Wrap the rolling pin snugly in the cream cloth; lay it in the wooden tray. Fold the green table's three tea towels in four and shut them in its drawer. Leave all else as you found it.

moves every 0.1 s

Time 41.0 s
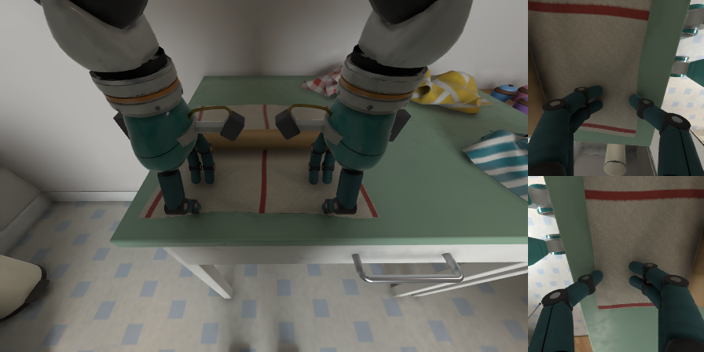C549 R523553290500600503498497600036t500473646i512526647m488527647e595474281 L474553290500600504502504400037t500527645i512474647m488474647e402481275 E500549

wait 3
R500501500 L500502500
R500502500 L500503500
R500502500 L500503500
hold
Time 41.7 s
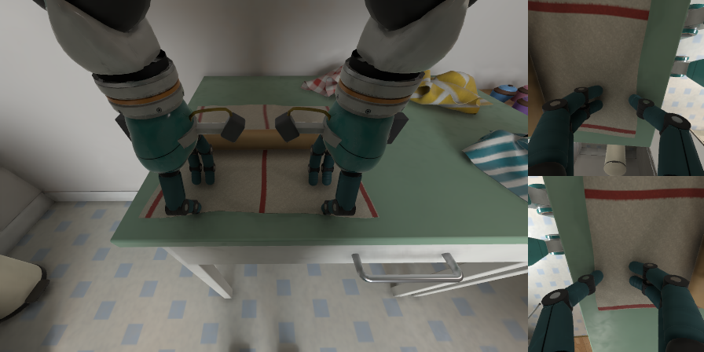C549 R523554291500600503498497600036t500473645i512526647m488527647e595475281 L474554290500600503502503400036t500527645i512474647m488474647e402481275 E500549

Lt500501501
hold
L500503501500500500500
R500502501500500500500 L500503501498500500500t500502501
R500502501499500500500i500499500m500499500 L500503501496500500500t500501501e502498502
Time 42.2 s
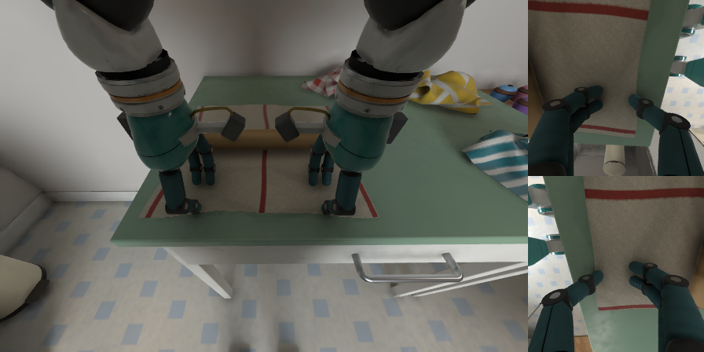C549 R523554290500600502498498600036t500474645i512526647m488527647e595475281 L474554290500600500502500400036t500526645i512474647m488474647e402481275 E500549

R500501501t500503499i500496499m500496499 L500503501496500500500t500496499i500504499m500504499
Rt500501501i500498500m500498500 Lt500489497i500508498m500508498
Rt500505499i500496499m500496499 Lt500484495i500512497m500512497
Rt500509498i500493498m500493498
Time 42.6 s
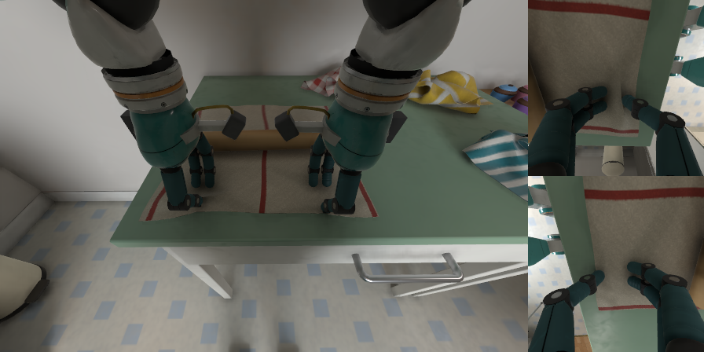C549 R523554290500600502498498600029t500477645i512523646m488523646e595475281 L474554290501600498502498400016t500514642i512482644m488482644e403480276 E500549

Rt500499500i500501500m500500501 Lt500495499i500506499m500506499
Rm500502501 Lt500501502i500502501m500502501
Rt500494502i500504501 Lt500504503i500499502m500499502
Rt500498501i500501500m500499500
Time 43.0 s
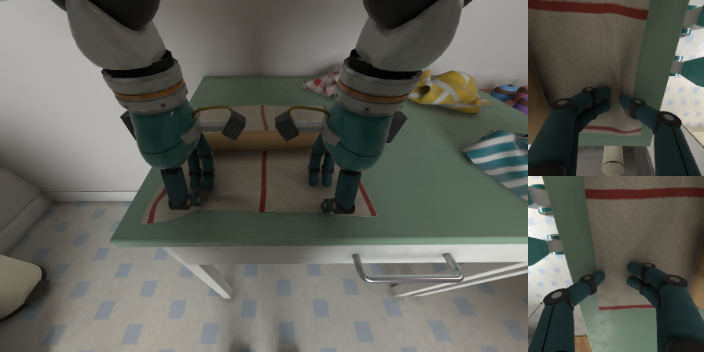C549 R523554291500600502498498600031t500476645i512524646m488523647e595475281 L474554290501600498502498400012t500514643i512485645m488485645e403480276 E500549

Rt500504499i500496499m500496499 Lt500504501i500497501m500498501
Rt500509498i500492498m500492498 Lt500506501i500495501m500495501
Rt500512496i500490497m500490497 Lt500508502i500494502m500494502
Rt500497501i500502501m500503501 Lt500507502i500494502m500494502
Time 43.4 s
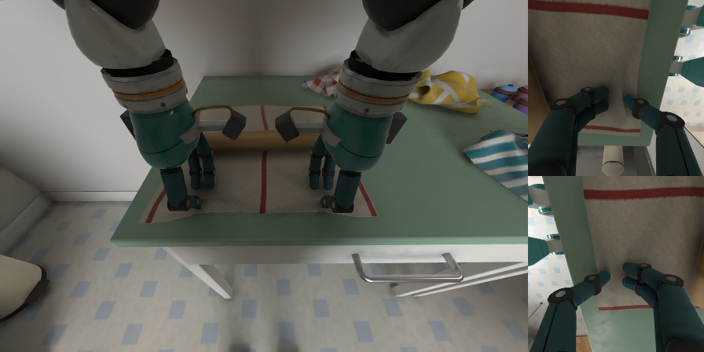C549 R523554291500600502498498600013t500485643i512516644m488515645e595475281 L474554290501600498502498400021t500520645i512482645m488482646e403480276 E500549

Ri500505502 Lt500506502i500494502m500494502
Rt500494503i500504502m500505502 Lt500501501i500498501m500498501
Lt500501501i500498501m500498501
Rt500501500i500498500m500497500
Rt500506498i500494498m500493498
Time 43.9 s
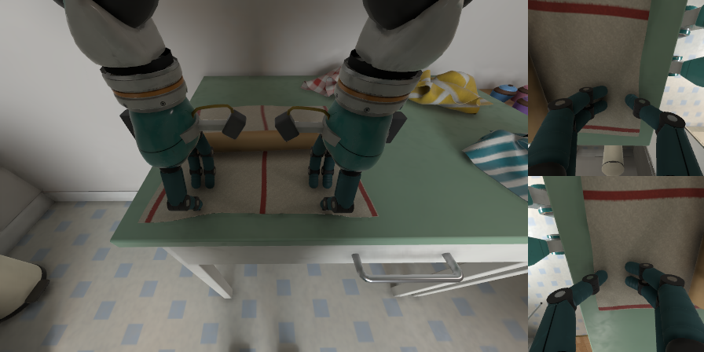C549 R523554291500600502498498600024t500480645i512520646m488520647e595475281 L474554290501600498502498400024t500521646i512480646m488480646e403480276 E500549

Rt500511496i500491497m500490497 Lt500499500
Rt500514495i500489496m500489496 Lt500493498i500504499m500504499
Rt500509497i500492498m500492498 Lt500487495i500509497m500509497
Rt500492504i500506503m500507503 Lt500483493i500513496m500513496
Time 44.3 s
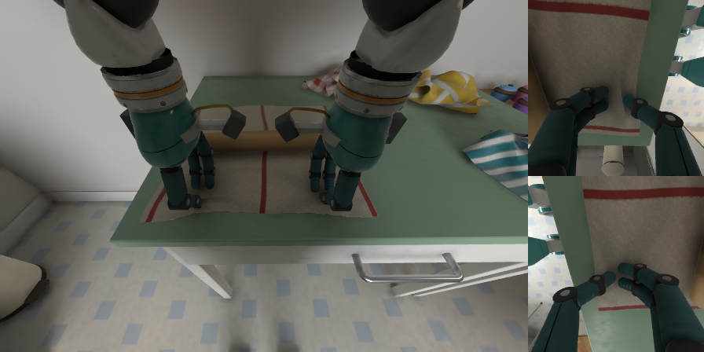C549 R523554290500600502498498600000t500493640i512510643m488509643e595475281 L474554290501600498502498400015t500515644i512484645m488484645e403480276 E500549

Rt500488505 Lt500489496i500509498m500509498
Lt500497500i500504500m500504500
Ri500503501 Lt500513506i500491504m500491504
Rt500497501 Lm500490503
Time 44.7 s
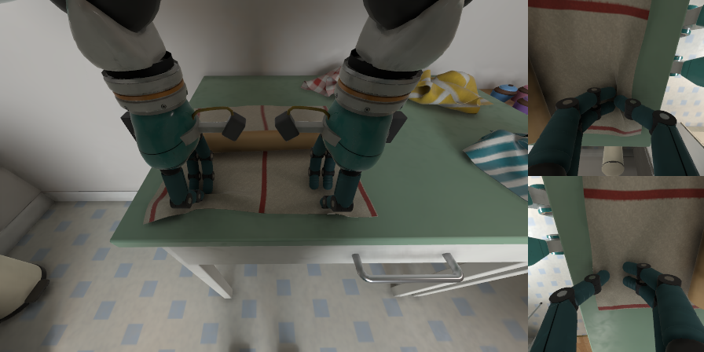C549 R523554291500600502498498600018t500482645i512518647m488517647e595475281 L474554290501600498502498400001t500508642i512491644m488491644e403480276 E500549

Li500490503m500490503
Rt500498501 Lt500507502i500492502m500493502
R500500500 L500500500m500494502
Rt500497501 Lt500505501i500494501
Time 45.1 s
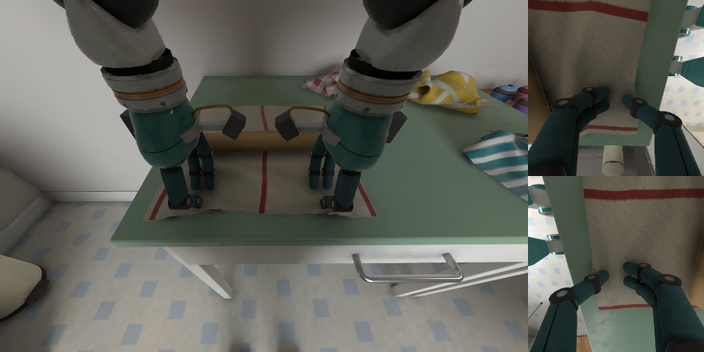C549 R523554291500600502498498600019t500482645i512518647m488518647e595475281 L474554290501600498502498400018t500518645i512483646m488483646e403480276 E500549

Lt500504501i500495501m500495501
Li500496501
hold
Li500498501m500497501
Lt500501500m500498501
Rt500499501i500499500m500499500 Li500499501
R500501500t500505500i500495500m500495500 L500502501499500500500m500499501
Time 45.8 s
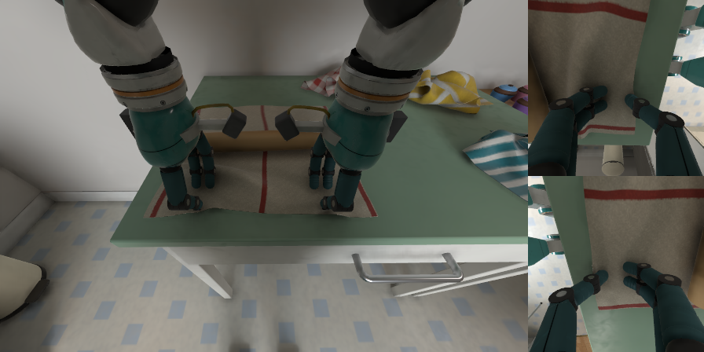C549 R523553291500600502498498600020t500481646i512518647m488518647e595475281 L474553290501600498502498400024t500521646i512480647m488480647e403480276 E500549

R500502501499500500500t500503500i500498500m500498500 L499503501498500500500t500499500m500498501
R500503501498500500500 L499504500497499500500
R500504501497500500500t500499500i500502500m500502500 L499505500496499501500
Rt500498500i500502500 L499506500
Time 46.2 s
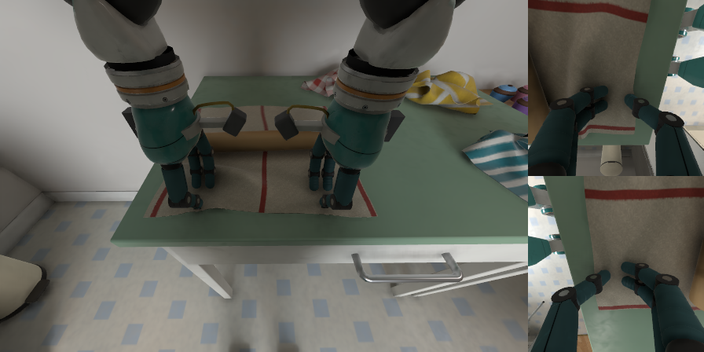C549 R523554291500600499498501600015t500483645i512515646m488515646e595475281 L474553291501600495502495400022t500520646i512481647m488481647e403480276 E500549

Rt500498500i500503500m500503500 Lm500498501
Rt500498500 Lm500497501
Rt500497501i500504501
Rt500498501i500503501 Lt500498500i500498501m500498501
Rt500503501i500498501m500498501 Lt500494500i500504501m500504501
Ri500497501m500497501
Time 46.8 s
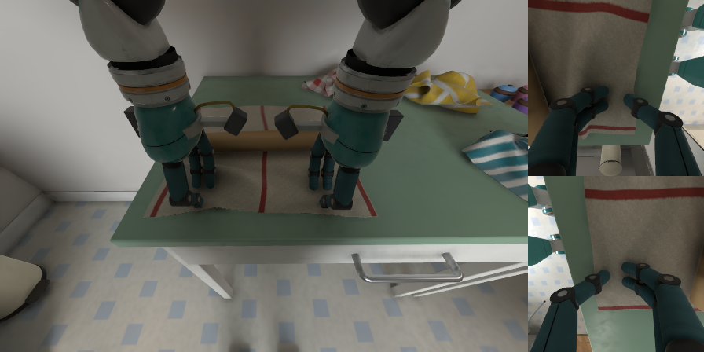C549 R523554291500600499498501600015t500483645i512516646m488516646e595475281 L474553291500600495502495400019t500518646i512483646m488482646e403480276 E500549

Rt500504501i500497501 Lt500494500i500504501m500504501
Rt500505500i500496500m500496500 Lt500494499i500504500m500504500
Rt500505500i500495500m500496500 Lt500494499i500504500m500504500
Rt500505500m500495500 Lt500495500i500504501m500504501
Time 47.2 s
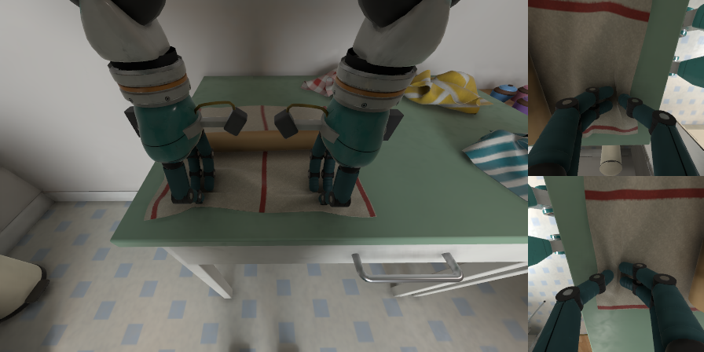C549 R523554291500600499498501600007t500488645i512512646m488512646e595475281 L474554291500600495502495400007t500512645i512488646m488488646e403480276 E500549

Rt500505500i500496500m500496500 Lt500496500i500503501m500503501
Rt500505500i500495500m500496500 Lt500496501i500503501m500503501
Rt500504500m500496500 Lt500496500i500504500m500504500
Rt500504500i500495500m500496500 Lt500499500m500504500
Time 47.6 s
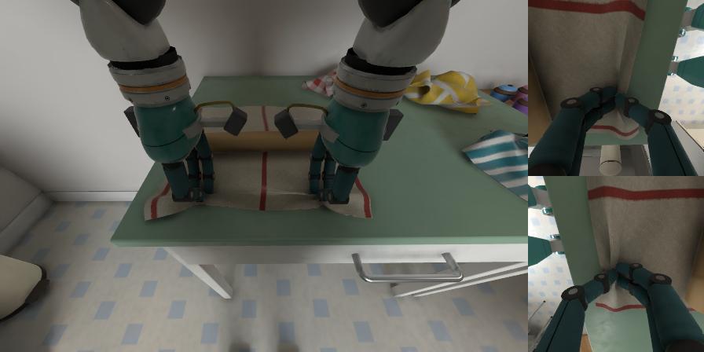C549 R523554291500600499498501600000t500495645i512507647m488507646e595475281 L474553290500600494502494400000t500507646i512493646m488493646e403480276 E500549

Rt500504500i500495500m500495500 Lt500501500i500505500m500505500
Rt500502500i500495500m500495500 Lm500505500
Rt500500499i500499500m500495500 Li500505500m500505500
Rt500507497i500495498m500495498 Lt500498499i500501499m500501499
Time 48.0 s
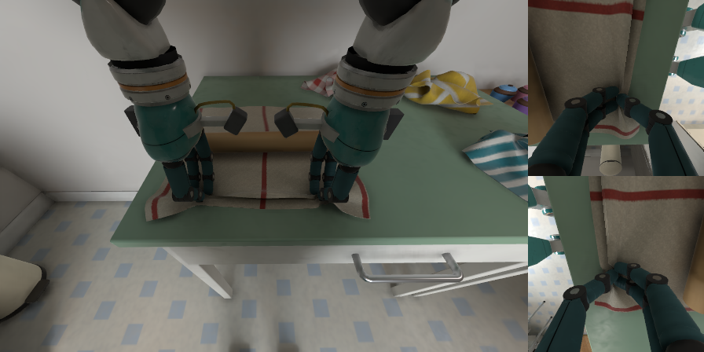C549 R523553291500600499498501600000t500494646i512505647m488504647e595475281 L474553291500600494502494400000t500509646i512496647m488496647e404480276 E500549

Rt500515492i500488494m500490494 Lt500488495i500507497m500507497
Rt500523487i500483491m500485491 Lt500480490i500513493m500513493
Rt500523487i500482491m500484491 Lt500477487i500517491m500517491
Rt500521488
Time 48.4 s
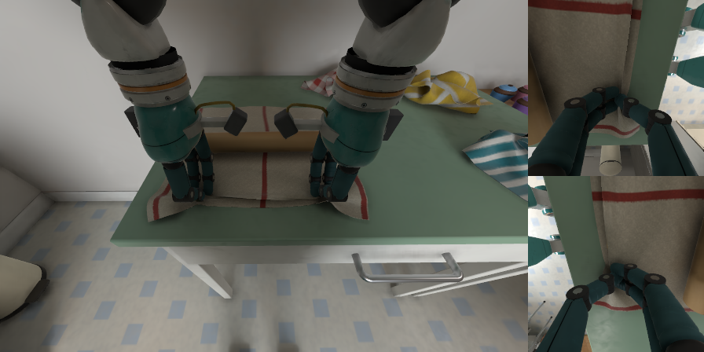C549 R523554291500600499498501600000t500502643i512500645m488503646e595475281 L474554291500600494502494400000t500507645i512496646m488496646e404480276 E500549

Rt500517490i500487493
Rt500516490
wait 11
R501501500 L499502500
R501499500 L499500500
R501497501 L499497501
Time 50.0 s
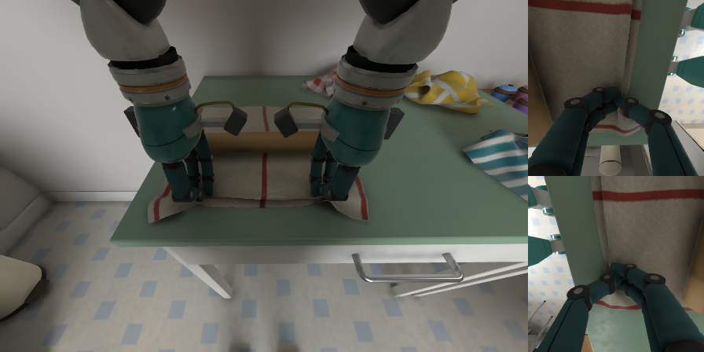C549 R523553291500600499498501600000t500503642i512500644m488500645e595475281 L474553290500600493502493400000t500506645i512496646m488496646e403480276 E500549

R500495501m500487493 L500494501
R500494501 L500494500
R500494501 L500494500
R500493502 L500493502
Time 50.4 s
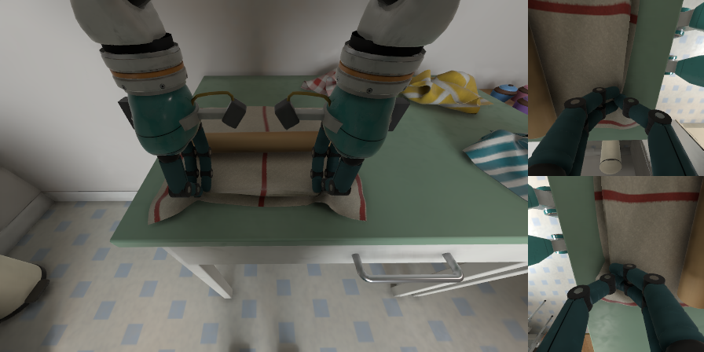C549 R523550291500600499498501600000t500503642i512499644m488500645e595473282 L474551291500600494502494400000t500506645i512496646m488496646e403479276 E500549

R500492503 L500492504
R500491504 L500492504
R500491505 L500492504
L499495502
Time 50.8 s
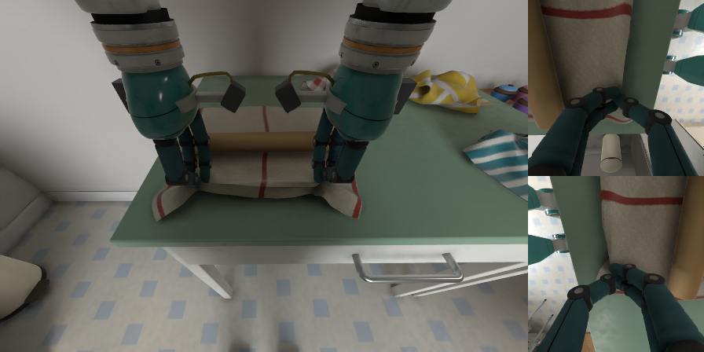C549 R523546293500600499498501600000t500503642i512499644m488500645e595471282 L474547292500600494502494400000t500506645i512496646m488496646e403476277 E500549

hold
R500501499
hold
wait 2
R501501500 L500502500
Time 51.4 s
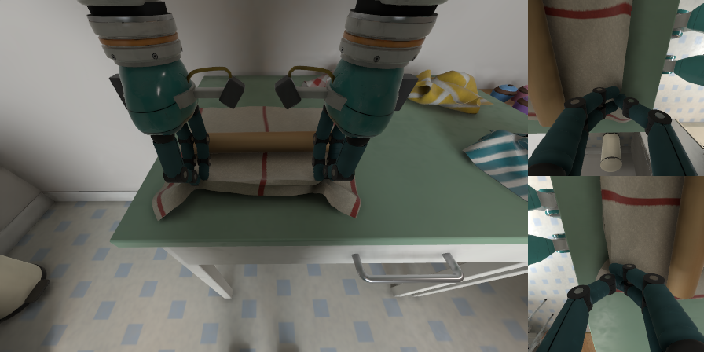C549 R523546293500600499498501600000t500503642i512499644m488500645e595471282 L474546292500600494502494400000t500506645i512496646m488496646e403476277 E500549

R501502500 L500503499
hold
hold
L500500500
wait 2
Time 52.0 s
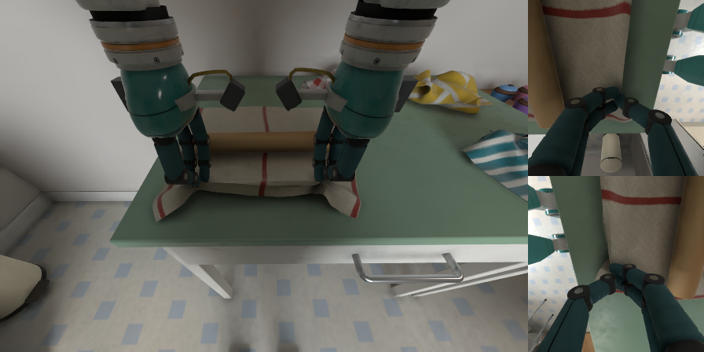C549 R523546293500600499498501600000t500503642i512499644m488500645e595471282 L474547292500600494502494400000t500506645i512496646m488496646e403476277 E500549

R500495503 L500495503501500500500
R500490506 L500490506502500500500
R500487508501500500500 L500487507503500500500
R500488507 L500488507503500500500
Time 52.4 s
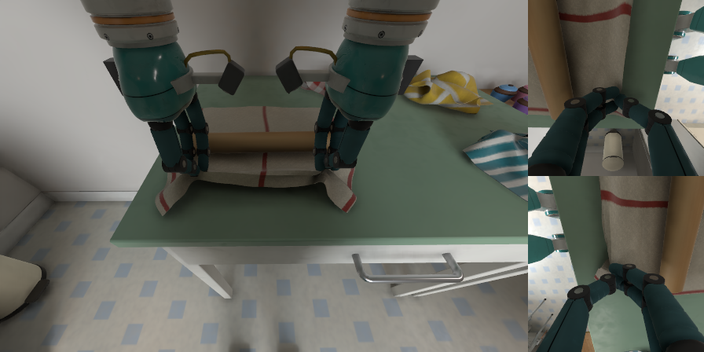C549 R523542296500600500498500600000t500503642i512499644m488500645e595469282 L474543295500600497502497400000t500506645i512496646m488496646e403474277 E500549

R500488507 L500488507503500500500
R500488508 L499488507503500500500
R500488513 L499488512501500500500
R500489518499500500500 L500489518499500500500
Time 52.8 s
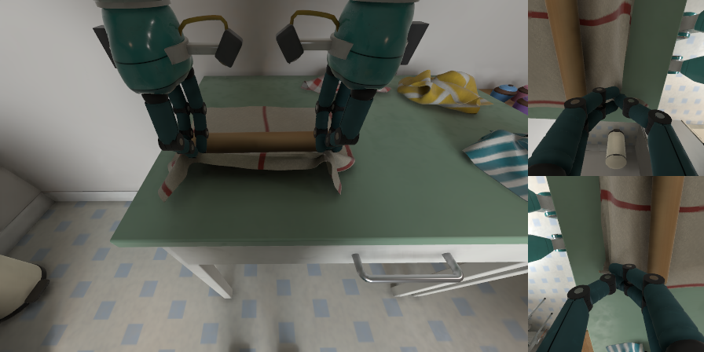C549 R523537301500600500498500600000t500503642i512498644m488500645e595466283 L474537300500600500502500400000t500506645i512496646m488496646e403471278 E500549

R500490520498500500500 L500490520497500500500
R500491521498500500500 L500491520
R500490520498500500500 L500490520498500500500
R500491520497500500500e492493504 L500491520498500500500
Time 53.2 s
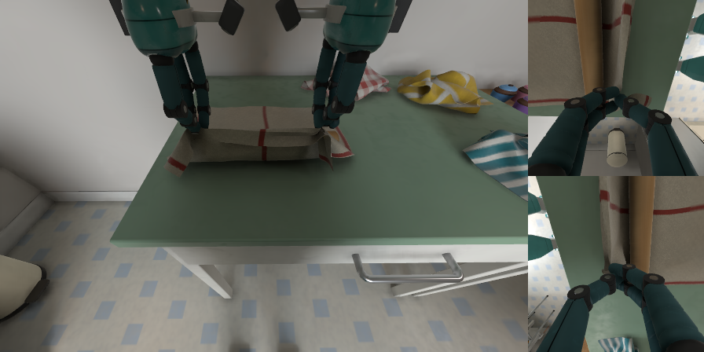C549 R523533308500600496498504600000t500503642i512498644m488500645e592464284 L473533307501600496502496400000t500506645i512496646m488496646e406469280 E500549

R500495520497500500500 L499496520497500500500
R500500519497500500500 L499501519497500501500
R500502519497500500500 L500502519497500501500
R501503520497500500500 L500502519496500500500
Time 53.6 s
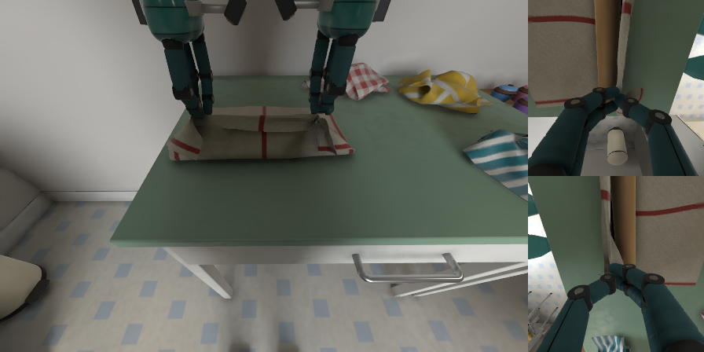C549 R523532317500600491498509600000t500503642i512498644m488500645e588463286 L473533316500600491502491400000t500506645i512496646m488496646e410469282 E500549

R500503519497499500500 L499502519496500500500
R500503518496500500500 L499503519497500500500
R500506516497500500500 L499507516497500500500e514500504
R501510513497500499500 L500510513497500500500
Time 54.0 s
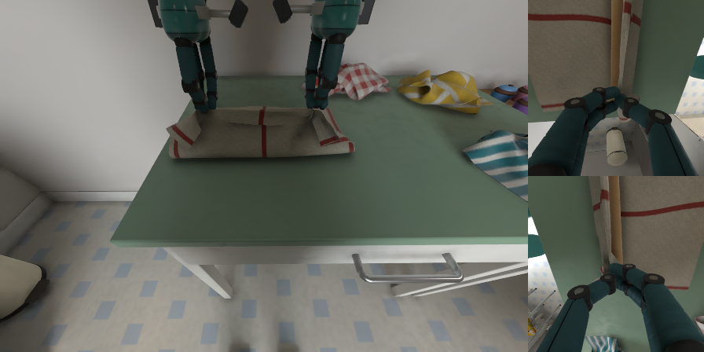C549 R522534325500599485498515599000t500503642i512498644m488500645e581466287 L473535324501599485502485401000t500506645i512496646m488496646e417469284 E500549

R501512511497500499500 L500511511498500500500
R500513511498500500500 L499513511497500501500
R500512511498500500500 L499512511497500501500
R501512511497500500500 L500511510498500500500
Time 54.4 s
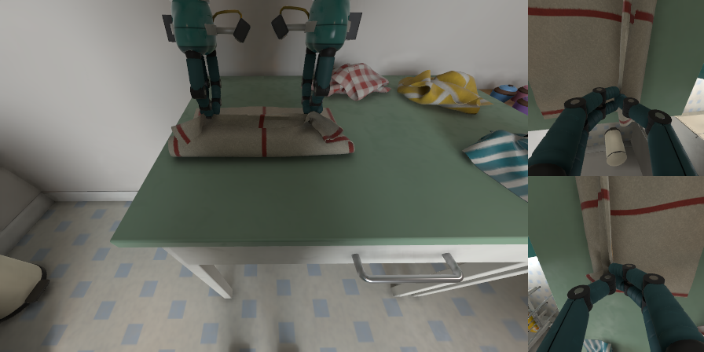C549 R522540330500598480498520598000t500503642i512498644m488500645e575469288 L473540329500598480502480402000t500506645i512496646m488496646e423472285 E500549

R501512507 L500512507498500500500
R500512503499500500500 L500512503
R500511501499500500500 L499511501499500500500
R500511501499500500500 L499511501
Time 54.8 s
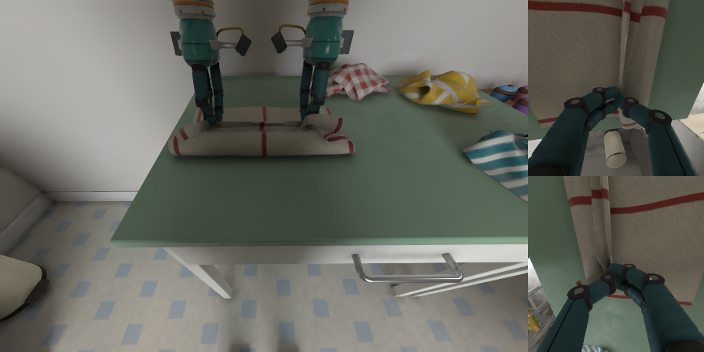C549 R522545331500598478498522597000t500503642i512498644m488500645e570473289 L473545330501597478502478403000t500506645i512496646m488496646e427475286 E500549

R500511502499500499500 L500512502499500500500
R501511501499500499500 L500511502
R501507500499500500500 L500506500499500500500
hold
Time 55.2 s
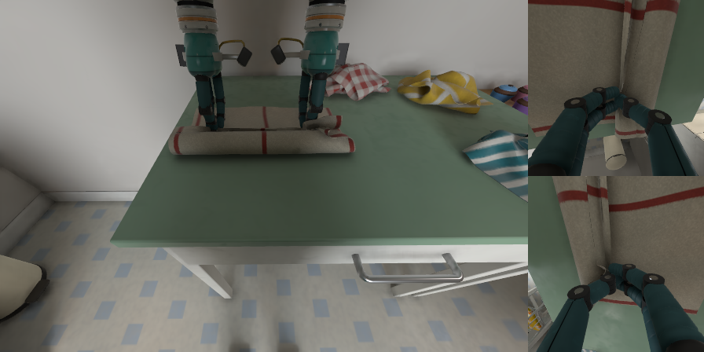C549 R522548332500597476498524597000t500503642i512498644m488500645e568475288 L473549331501597476502476403000t500506645i512496646m488496646e430477286 E500549

L499500500
hold
hold
hold
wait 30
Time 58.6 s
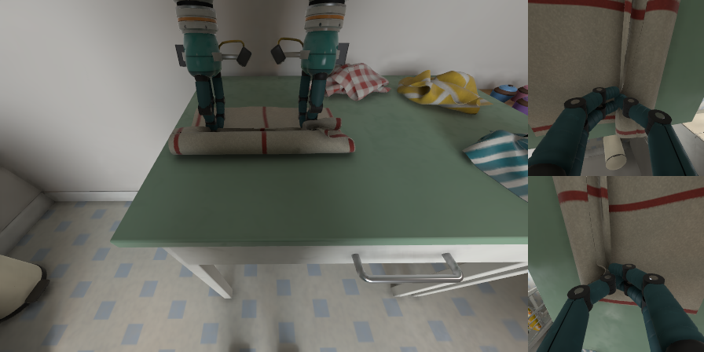C549 R522548332500597476498524597000t500503642i512498644m488500645e568475288 L473549331501597476502476403000t500506645i512496646m488496646e430477286 E500549

R500502501 L500502500
R500505500 L500505500
R500506500 L500506500
R501505500 L500505500
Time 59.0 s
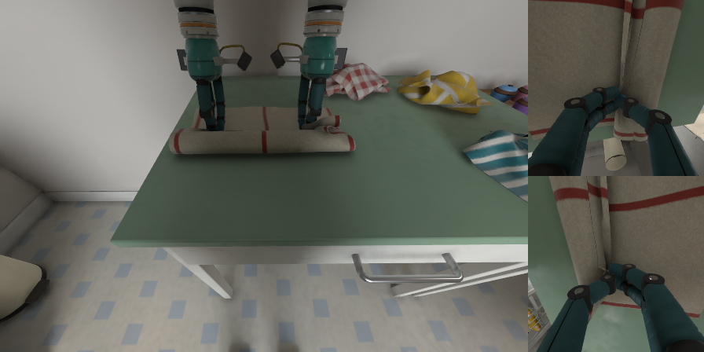C549 R522550332500597476498524597000t500504642i512498644m488500645e567476288 L473551331501597476503476403000t500506645i512496646m488496646e430478285 E500549

R501503500 L500503500
hold
hold
hold
